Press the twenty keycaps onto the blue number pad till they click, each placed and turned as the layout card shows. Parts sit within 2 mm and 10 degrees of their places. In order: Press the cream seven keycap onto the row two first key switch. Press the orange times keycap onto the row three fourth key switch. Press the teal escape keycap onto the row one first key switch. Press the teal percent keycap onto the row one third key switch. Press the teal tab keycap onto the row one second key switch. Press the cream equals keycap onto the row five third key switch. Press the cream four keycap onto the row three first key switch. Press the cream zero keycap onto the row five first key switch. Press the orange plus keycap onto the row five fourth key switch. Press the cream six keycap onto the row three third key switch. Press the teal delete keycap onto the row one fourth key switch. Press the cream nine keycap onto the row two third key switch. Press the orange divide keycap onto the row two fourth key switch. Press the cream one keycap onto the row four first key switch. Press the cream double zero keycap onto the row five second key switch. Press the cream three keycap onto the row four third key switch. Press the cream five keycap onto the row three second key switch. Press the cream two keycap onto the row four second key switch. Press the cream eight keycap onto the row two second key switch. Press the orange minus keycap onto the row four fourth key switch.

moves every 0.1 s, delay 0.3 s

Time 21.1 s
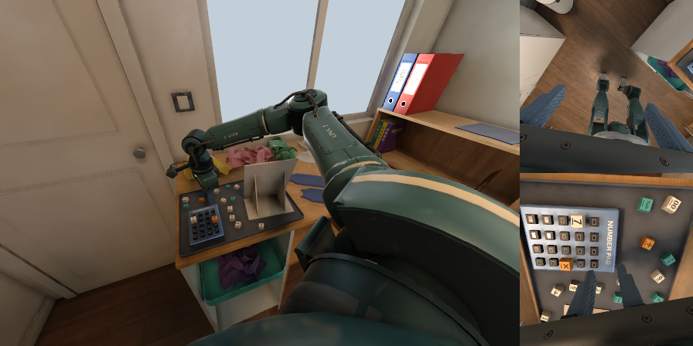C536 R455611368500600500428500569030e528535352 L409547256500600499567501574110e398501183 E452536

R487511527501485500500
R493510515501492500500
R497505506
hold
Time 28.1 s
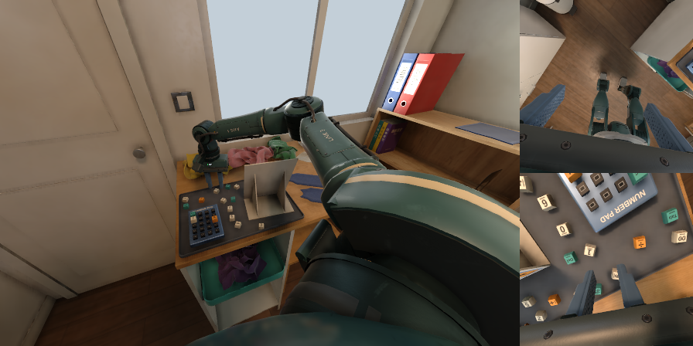C536 R464611383500600499400500503030e530538353 L409546256500600499567501574110e398501183 E452536

R503504507500502500500
R500501501
hold
hold
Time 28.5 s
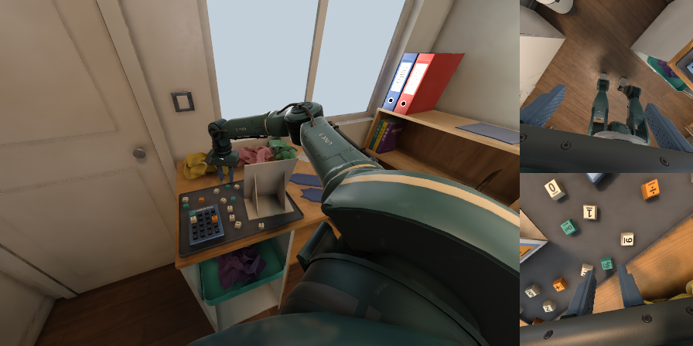C536 R469615392500600500401500513030e530541353 L409546256500600499567501574110e398501183 E452536

hold
R500510500501500500492
R499520500
R500523500
R500518500
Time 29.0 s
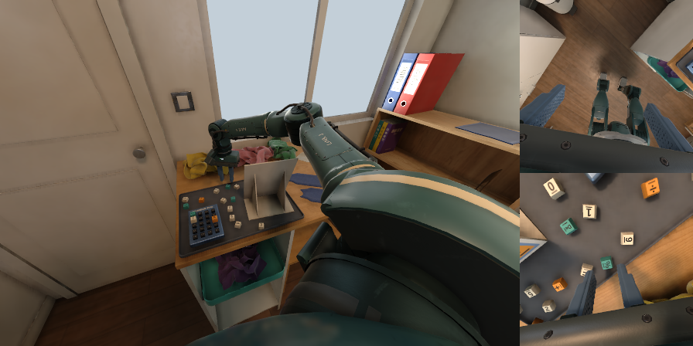C536 R468618392500600500401500513022e530541353 L409546256500600499567501574110e398501183 E452536

R500511500
R499505500
hold
hold
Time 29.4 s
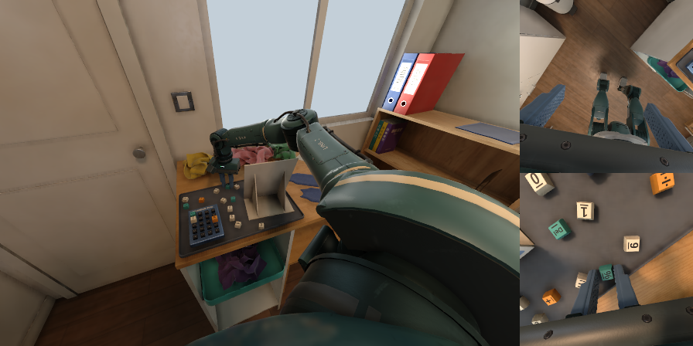C536 R468624392500600501401499513022e529545353 L409546256500600499567501574110e398501183 E452536

R501500500500500500493
hold
hold
hold
hold
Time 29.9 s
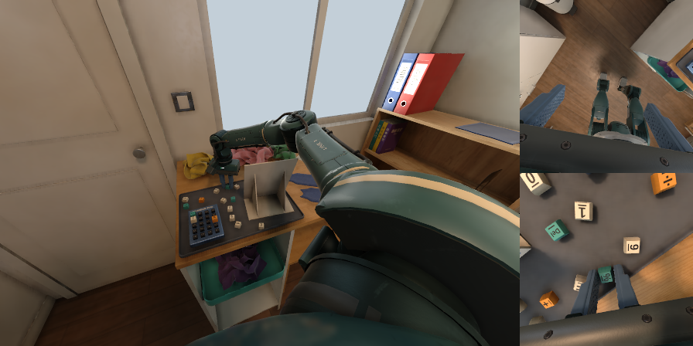C536 R468625392500600500401499513018e529545353 L409546256500600499567501574110e398501183 E452536

hold
R500487500
R499474497500502500500
R494467483500513500500
R489470467500525500500
R485482455500536500500e505482499
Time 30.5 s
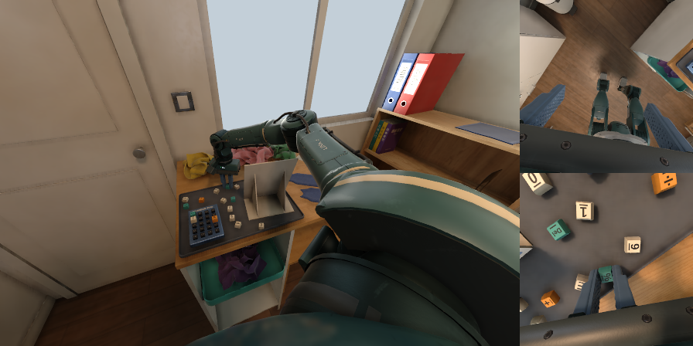C536 R468621391500600501401499513018e530543353 L409546256500600499567501574110e398501183 E452536

R483494448500542500500e499484498
R482500444500544500500
R482501445499544500500
R486505455499537500500
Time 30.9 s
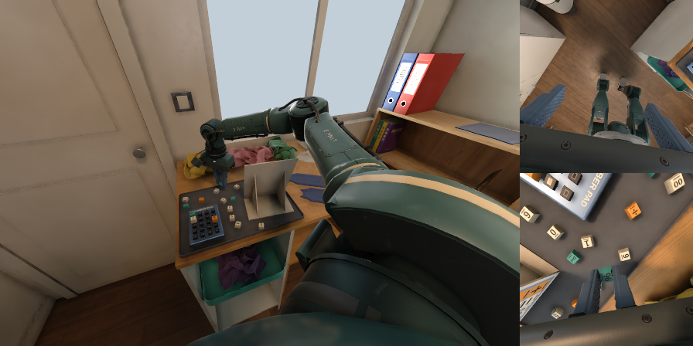C536 R464611377500600501414499551018e532535353 L409546256500600499567501574110e398501183 E452536

R490510468499527500500
R495509482500515500500
R498505493500506500500
R499501499
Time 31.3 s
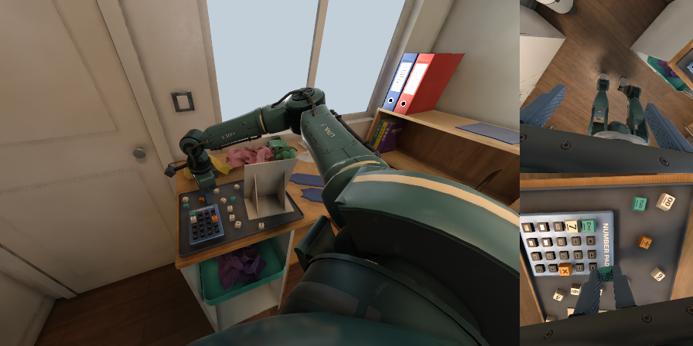C536 R457613355500600501459500591018e528533352 L409546256500600499567501574110e398501183 E452536

hold
hold
R500500500
hold
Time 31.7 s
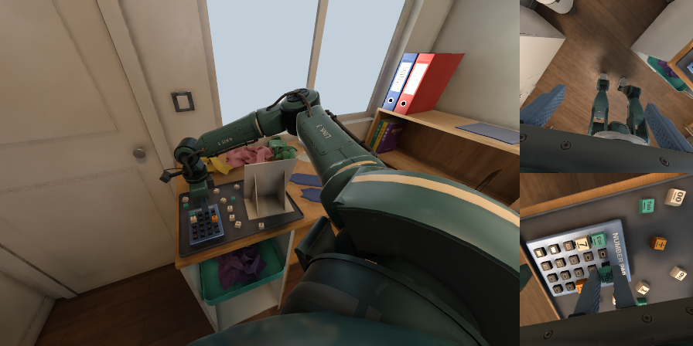C536 R456614353501600501463500593018e527533352 L409546256500600499567501574110e398501183 E452536

R500503500
R501507500
R501508500
R500506500
R500504500
R500504500500500500492
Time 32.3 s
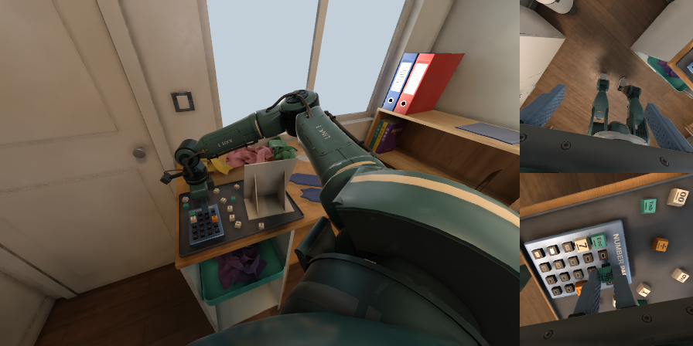C536 R456616353501600500463500593018e527534352 L409546256500600499567501574110e398501183 E452536

R500504500
R500505500
R500505500
R500505500
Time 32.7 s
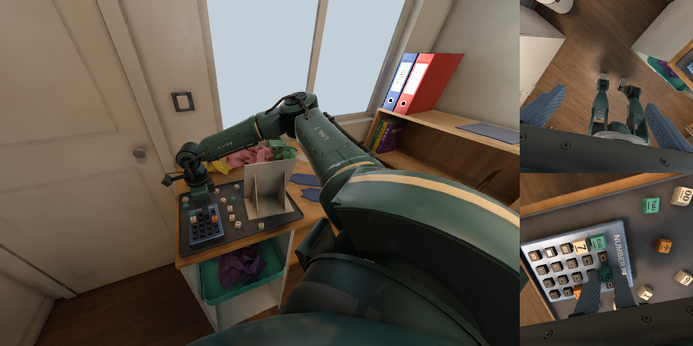C536 R456618353500600500463500593018e526535352 L409546256500600499567501574110e398501183 E452536

hold
hold
hold
R500503500
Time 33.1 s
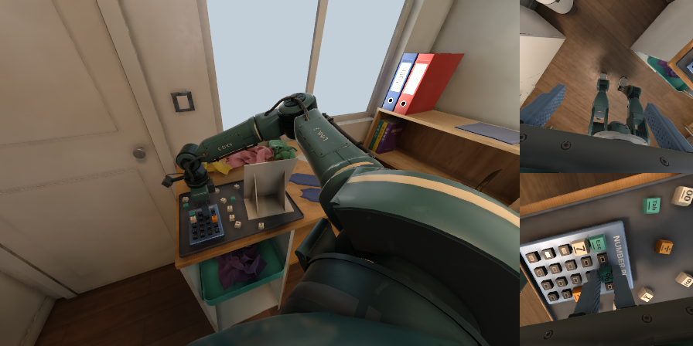C536 R456619353500600500463500593018e526536352 L409546256500600499567501574110e398501183 E452536

R500501500500500500515
R500500500500500500512
R500500500
hold
R500498500
R496488502500501500500
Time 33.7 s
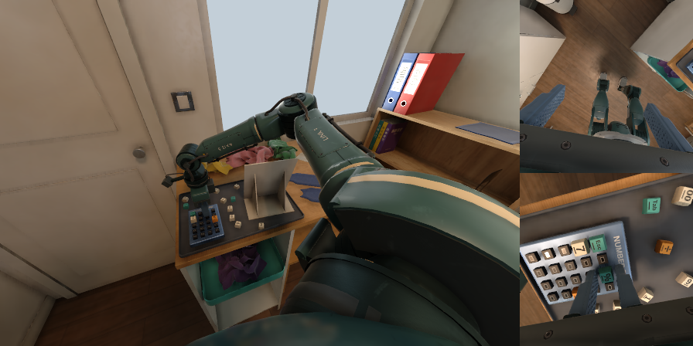C536 R456619353500600500464500593030e526535352 L409546256500600499567501574110e398501183 E452536

R489478505500502500500e493488497
R470480515500505500500
R452489523500508500500
R451502522499509500500
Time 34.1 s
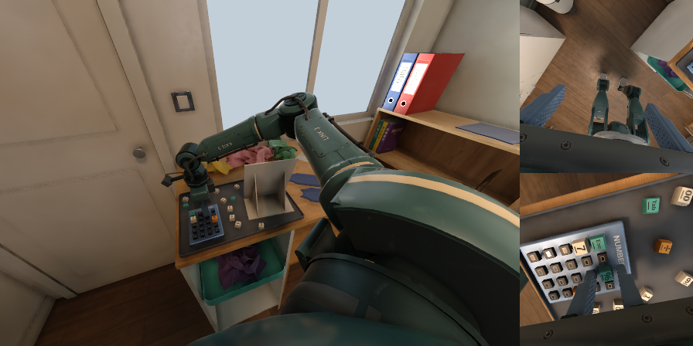C536 R455616353500600500464500593030e525533351 L409546256500600499567501574110e398501183 E452536

R461510518500507500500
R479510511501504501500
R491506505
hold
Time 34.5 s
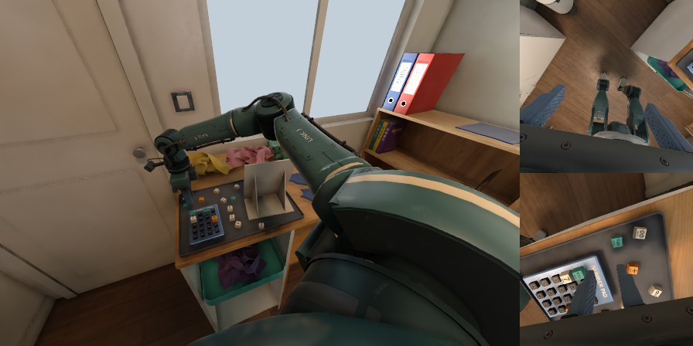C536 R436613362501600499476501597030e506538346 L409546256500600499567501574110e398501183 E452536

R499501500500500500500
hold
hold
R500511500500500500494
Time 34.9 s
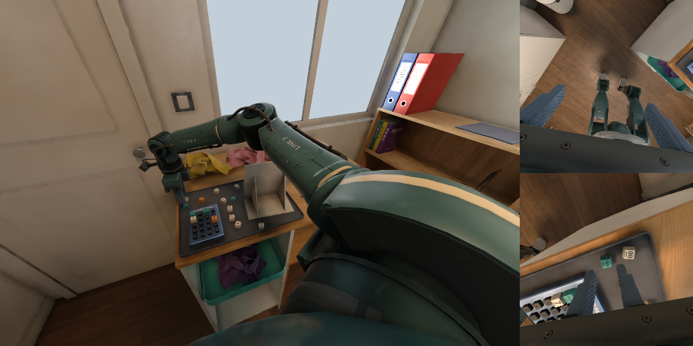C536 R434615364500600500477500597030e504539345 L409546256500600499567501574110e398501183 E452536

R500521501
R501523501
R500518501
R500511500
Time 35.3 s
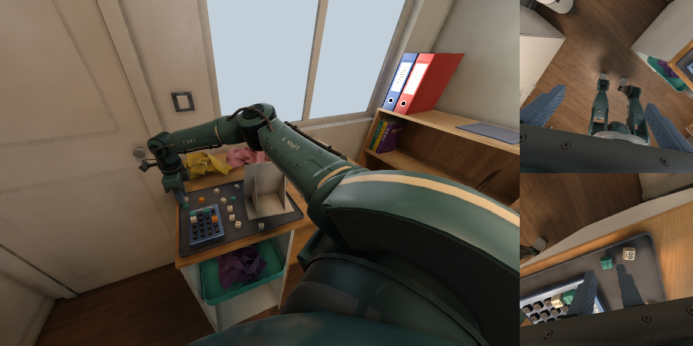C536 R433619364500600500477500597024e503542345 L409546256500600499567501574110e398501183 E452536

R500505500
hold
hold
R500500500500500500492
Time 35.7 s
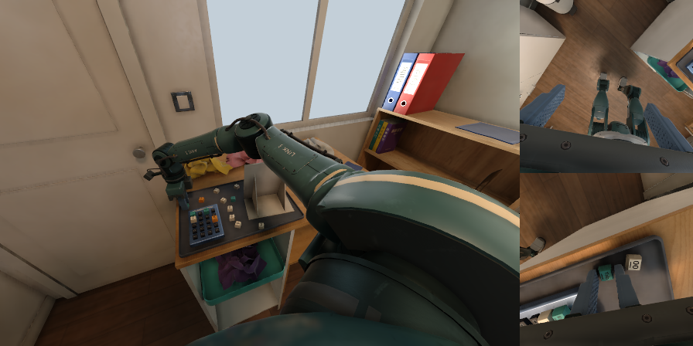C536 R433624364500600500477500597024e502545345 L409546256500600499567501574110e398501183 E452536

hold
hold
hold
hold
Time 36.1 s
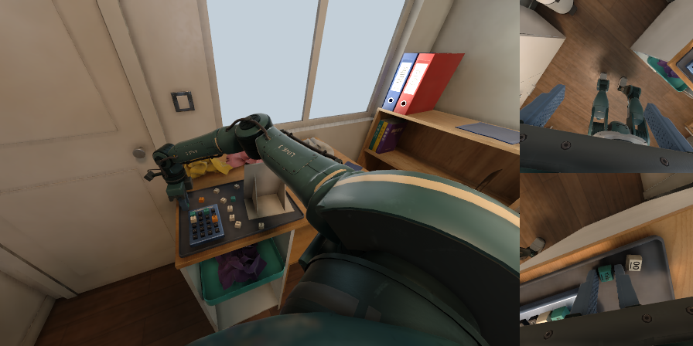C536 R434625364500600500477500597018e502545345 L409546256500600499567501574110e398501183 E452536

R500500499500500500497
hold
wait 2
R500488500
R502476499
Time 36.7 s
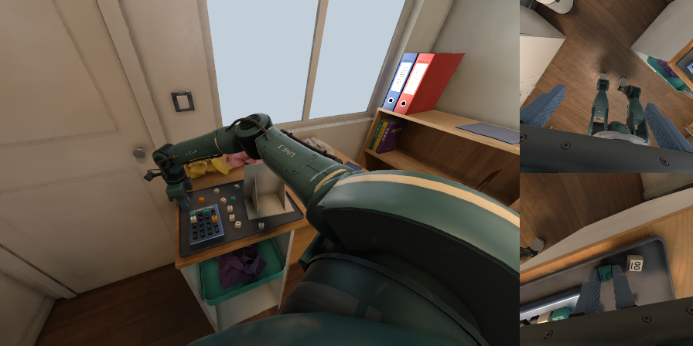C536 R434625363500600500477500597018e502545345 L409546256500600499567501574110e398501183 E452536

R509469493500498500500
R520470486500496500500
R531481479500493500500e535476511
R537495474500492500500
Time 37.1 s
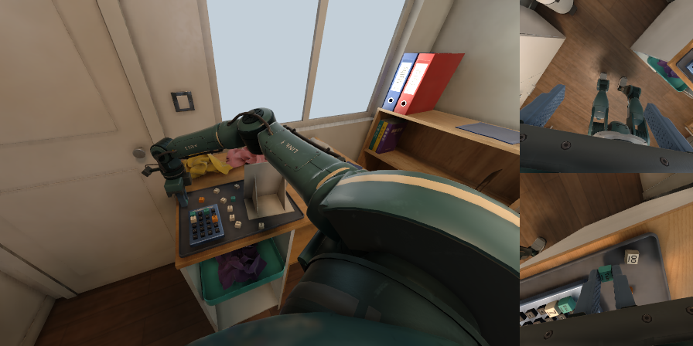C536 R436615362500600500475500597018e505540346 L409546256500600499567501574110e398501183 E452536

R532506477500493499500
R522509484499495499500
R512508492499497499500
R505504497
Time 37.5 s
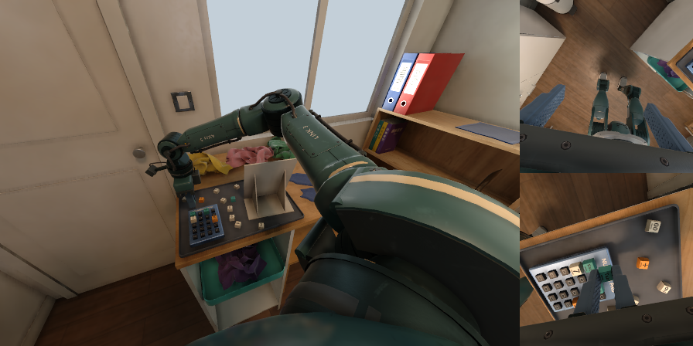C536 R448612353500600501466499594018e519533350 L409546256500600499567501574110e398501183 E452536

hold
hold
hold
R499504500
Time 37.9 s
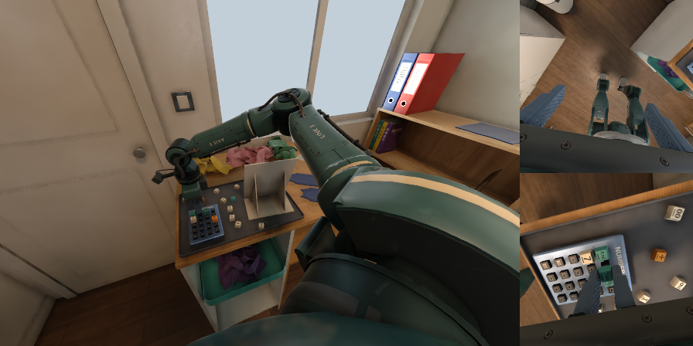C536 R452614351501600500464500593018e522533351 L409546256500600499567501574110e398501183 E452536

R499507499
R500508499
R500506500
R500504500
R500503500500500501492
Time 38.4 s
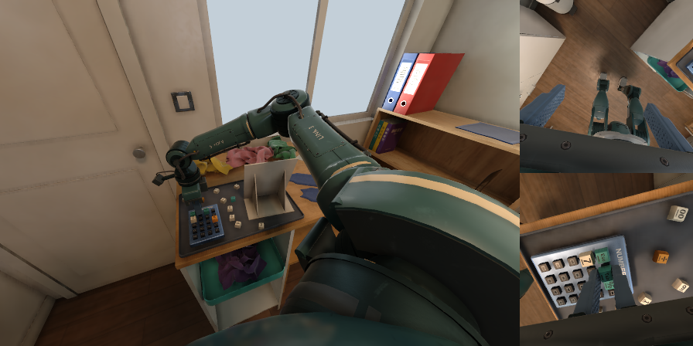C536 R452617351501600500464500593018e521534351 L409546256500600499567501574110e398501183 E452536

R500504500
R500505501500500500500
R500505500
R500505500
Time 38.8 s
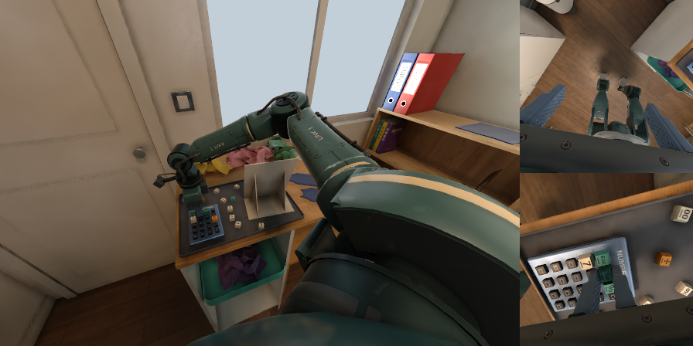C536 R452618351500600500464500593018e522535351 L409546256500600499567501574110e398501183 E452536

hold
hold
hold
R500502500
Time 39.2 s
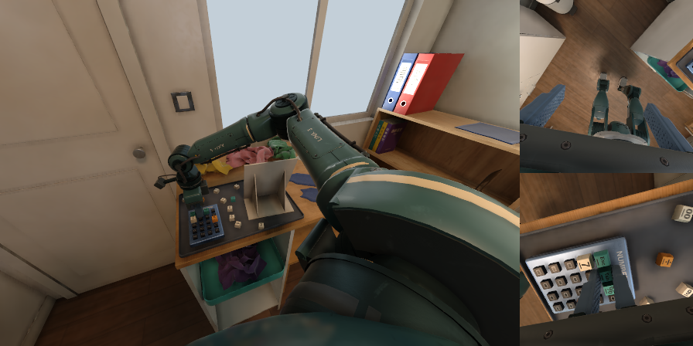C536 R451619351500600500464500593018e521536351 L409546256500600499567501574110e398501183 E452536

R500501500500500500515
R500500500500500500512
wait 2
R500499500
R501489502500502500500
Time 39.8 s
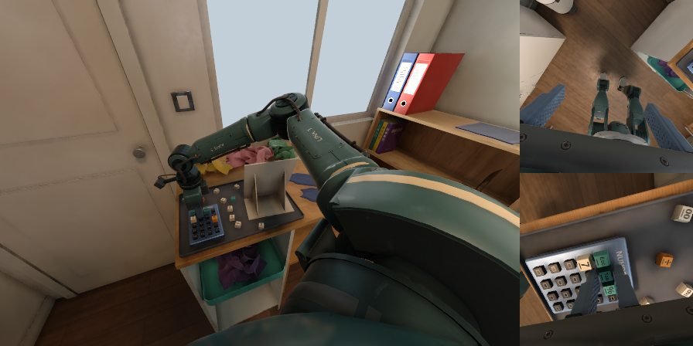C536 R452619351500600500464500593030e521535351 L409546256500600499567501574110e398501183 E452536

R504478507500505500500
R515479524500517500500
R527487541500529500500
R534495552500537500500e528498503
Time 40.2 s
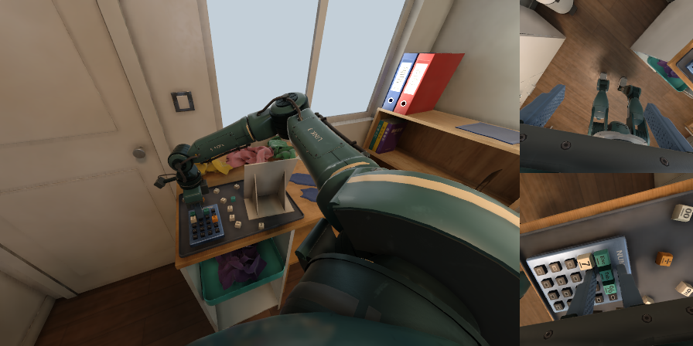C536 R452616351500600500466500594030e523533351 L409546256500600499567501574110e398501183 E452536

R535499554500539500500e524500502
R535500555500539500500e520502501
R534502552500537500500
R528507543501531500500
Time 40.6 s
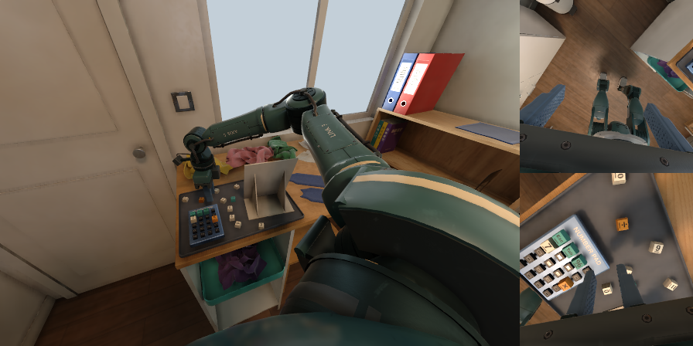C536 R463611369500600500509500600030e534533352 L409546256500600499567501574110e398501183 E452536

R520511530501522500500
R510510516501512499500
R503505506
R500502501500500500500
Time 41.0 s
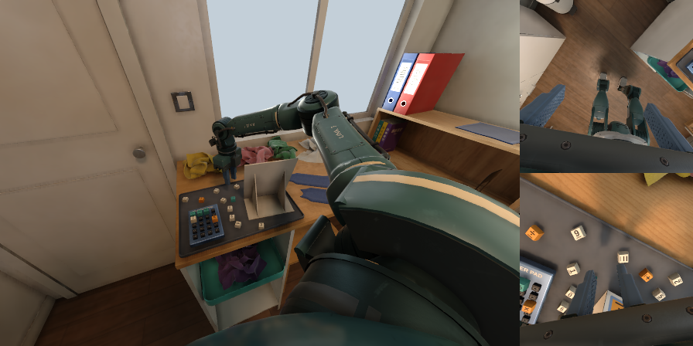C536 R476613389500600500555500583030e538536353 L409546256500600499567501574110e398501183 E452536

hold
hold
hold
R500510500500500500494
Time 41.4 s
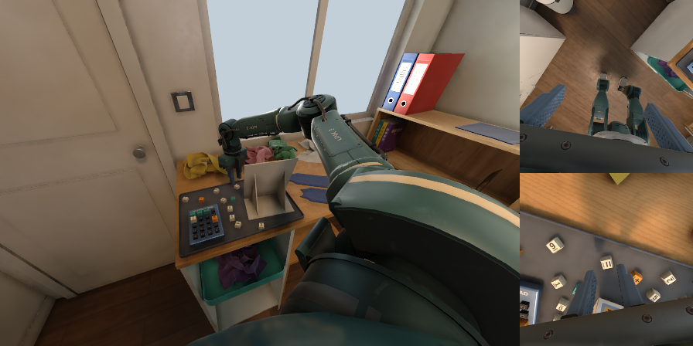C536 R478615392500600500561500579030e538537353 L409546256500600499567501574110e398501183 E452536

R500520500
R500523500
R500518500
R500511500
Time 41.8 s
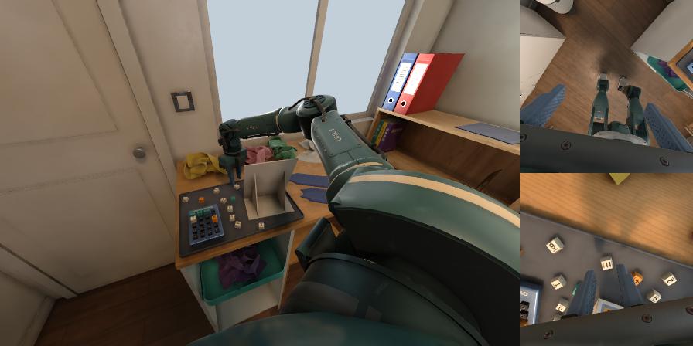C536 R478619392500600500561500579024e537539353 L409546256500600499567501574110e398501183 E452536

hold
R500501500
R500500500500500500492
hold
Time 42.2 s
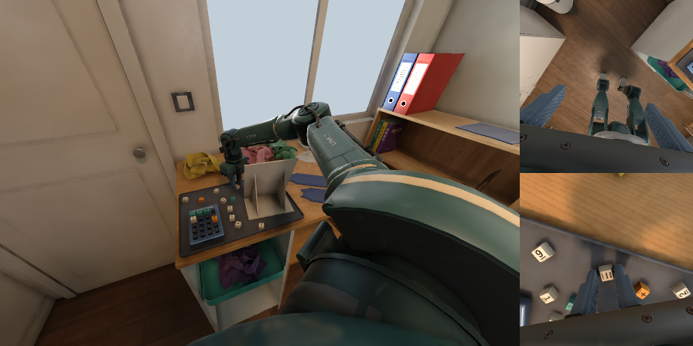C536 R478624392500600500561500579024e535541353 L409546256500600499567501574110e398501183 E452536

hold
hold
hold
R500500500500500500497
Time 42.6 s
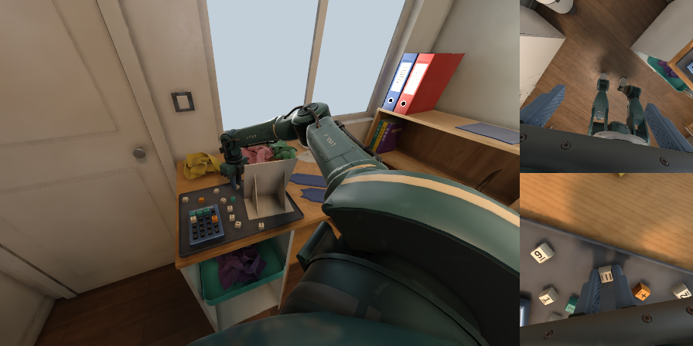C536 R478624392500600500561500579018e535541353 L409546256500600499567501574110e398501183 E452536

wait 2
R500486499
R499471495500498500500
R495466479500490500500
R491473460500480500500
R488484446500473500500e511485498
R486494438500469500500e504487498
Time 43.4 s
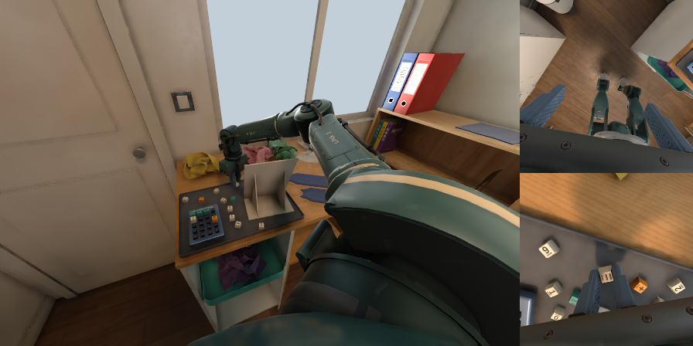C536 R477617390500600500559500581018e539536353 L409546256500600499567501574110e398501183 E452536

R485500435500468499500
R485501435499468499500
R484501436499469500500
R485502438499470500500
